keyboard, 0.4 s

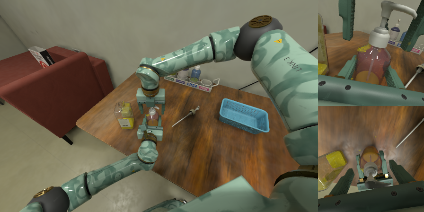R -31 420 345, 1 100 0, 100 -1 -4, 86. L -31 485 356, 8 13 99, 100 2 -8, 61. Base. Head -20 48. Camera 556, 0 74 67, 100 0 0

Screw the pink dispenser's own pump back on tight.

R> q30 L> x4
